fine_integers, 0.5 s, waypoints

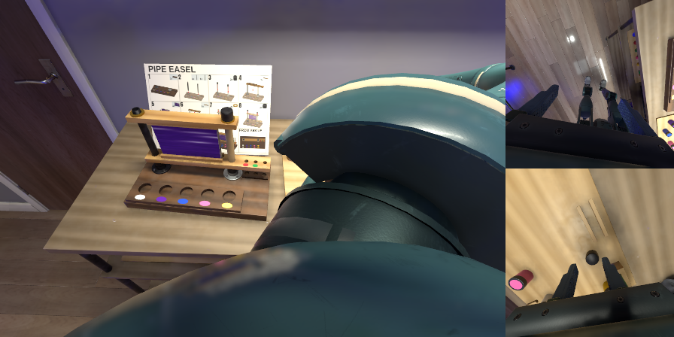R 39 -719 85, 1 0 -100, 30 -95 0, 45. L 376 180 336, 0 0 -100, 0 -100 0, 110. Base. Head -56 48. Camera 73 -65 586, 37 -55 -74, -83 -56 0
3859,-71938,8484,-31022,-4820,-117,4476,37587,17981,33641,31407,24,0,11000,0,0,0,-9757,8405

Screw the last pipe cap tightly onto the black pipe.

3206,-72508,7335,-31058,-4792,-93,4476,37613,17985,33637,31413,24,3,11000,6,5,1,-9753,8404
